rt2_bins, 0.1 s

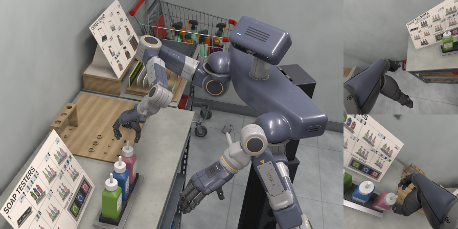R 452 -143 241, 0 -1 -100, 82 -58 1, 53, tips 15 13 124, 24 81 125, 6 81 126, -10 40 66, -22 39 59. L 349 351 381, 0 0 -100, -100 0 0, 96, tips 15 12 123, 21 -106 124, 4 -106 125, -13 -107 122, -28 -104 102. Base. Camera 745 1159 1286, -27 -77 -57, -95 29 6

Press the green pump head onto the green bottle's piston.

0 129 115 130 128 128 133 114 128 128 128 128 128 128 128 128 128 128 128 128 128 128 128 128 128 128 128 128 128 0 128 128 128 128 128 128 128 128 128 128 128 128 128 128 128 128 128 128
